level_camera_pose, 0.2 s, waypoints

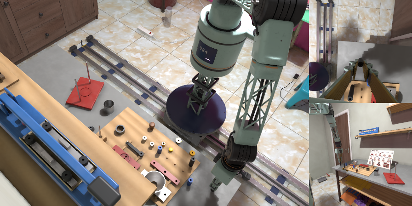R 359 1177 436, 0 100 0, -69 0 -72, 21. Camera 1262, 6 80 59, 100 -7 0
R590794359500600500431500428021

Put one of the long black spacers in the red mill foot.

R575782369500600500430500429011
